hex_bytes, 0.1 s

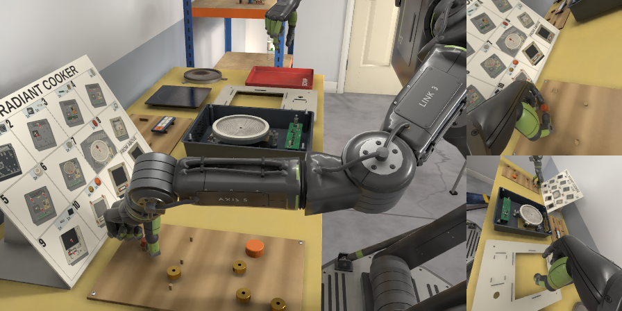R 148 308 1284, 0 100 1, -68 0 -73, 23, tips 15 20 125, 15 74 126, 6 43 74, -10 40 66, -21 40 59. L -161 499 588, -1 100 0, 61 1 -79, 13, tips 17 -27 106, 17 -67 107, 6 -43 74, -10 -40 66, -22 -39 59. Base. Camera 506, 0 47 88, 100 0 0

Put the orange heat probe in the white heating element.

800800800800800800C2C800800800800800800800800800800800800800800800800800800800800800EC58008008007F4808800800800800800800800800800800800800800
